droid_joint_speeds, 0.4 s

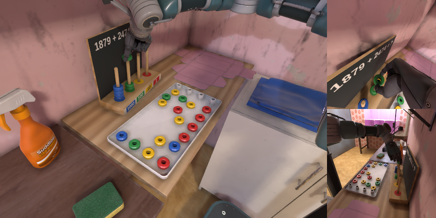R joints 94 10 -98 81 -126 93 -44, 656 49 180, 31 21 -93, 55 -84 0, 18, tips 15 24 124, 15 69 126, 7 44 66, -10 41 60, -22 40 54. Torso joints 691. Camera 170 425 457, 48 -59 -65, -74 -67 6

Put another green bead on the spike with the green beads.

[-0.03, 0.00, -0.02, 0.00, -0.02, -0.03, 0.02, 0.97, 0.000, 0.000, 0.000, 0.000, 0.000, 0.000, 0.000, 0.000, 0.000, 0.000, 0.000, 0.000, 0.000, 0.000, 0.000, 0.000]
